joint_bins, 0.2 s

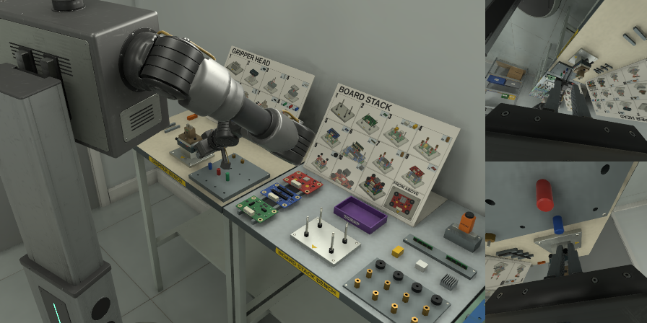R joints 44 25 -82 92 -31 -18 50, 465 18 911, 18 68 -71, -97 25 0, 8. L joints 65 77 -81 119 -47 20 48, 400 305 1106, 6 -71 -70, 100 8 0, 21. Torso joints 926. Base. Camera -597 -878 1774, 69 47 -54, 56 -83 -1

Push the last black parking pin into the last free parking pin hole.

128 126 128 126 128 128 128 1 128 128 128 128 128 128 128 48 128 128 128 128
